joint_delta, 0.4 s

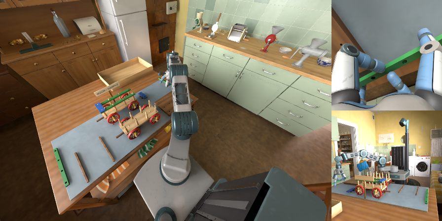R joints 54 -19 58 49 -1 72 34, 591 -441 834, 2 0 -100, 37 -93 1, 12, tips 0 -17 127, 98 0 155, 0 15 128, -97 0 156. Torso joints 525. Base. Camera -3 114 1490, 47 -40 -79, -65 -76 0

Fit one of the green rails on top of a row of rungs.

R577354285773464415429488t500502499i499500500m500496496 B500500500
